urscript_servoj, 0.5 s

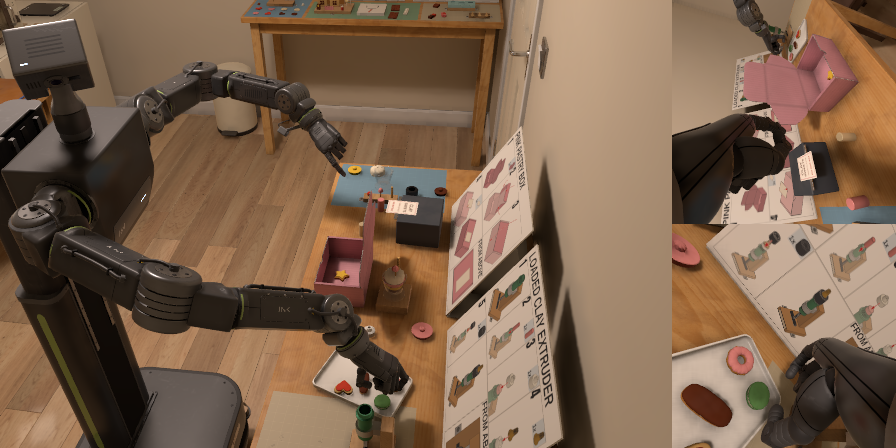R joints 93 30 -124 68 62 -43 60, 678 -247 48, 0 -18 -98, 100 -3 0, 20, tips 14 16 91, 14 62 92, 5 36 62, -8 34 55, -18 33 50. L joints 28 81 -28 112 89 -39 -55, 526 348 185, 57 18 -80, -39 92 -7, 0, tips 28 -66 79, 25 -92 102, 4 -34 54, -8 -31 50, -18 -32 45. Torso joints 702. Base. Camera 737 -993 1029, -14 78 -61, 99 14 -4
servoj([1.6172, 0.5278, -2.1587, 1.1933, 1.0755, -0.7440, 1.0492]) # right
rq_move(190) # right
set_thumb([0.014, 0.016, 0.091]) # right
set_index([0.014, 0.062, 0.092]) # right
set_middle([0.005, 0.036, 0.062]) # right
set_ring([-0.008, 0.034, 0.055]) # right
set_little([-0.018, 0.033, 0.050]) # right
servoj([0.4832, 1.4178, -0.4965, 1.9559, 1.5488, -0.6868, -0.9632]) # left
rq_move(255) # left
set_thumb([0.028, -0.066, 0.079]) # left
set_index([0.025, -0.092, 0.102]) # left
set_middle([0.004, -0.034, 0.054]) # left
set_ring([-0.008, -0.031, 0.050]) # left
set_little([-0.018, -0.032, 0.045]) # left
set_torso([0.702])
set_base([0.000, 0.000, 0.0000])

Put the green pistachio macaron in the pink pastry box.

servoj([1.5237, 0.4898, -2.1518, 1.1027, 1.0302, -0.6910, 1.0723]) # right
rq_move(171) # right
set_thumb([0.013, 0.012, 0.091]) # right
set_index([0.013, 0.066, 0.092]) # right
set_little([-0.017, 0.032, 0.050]) # right
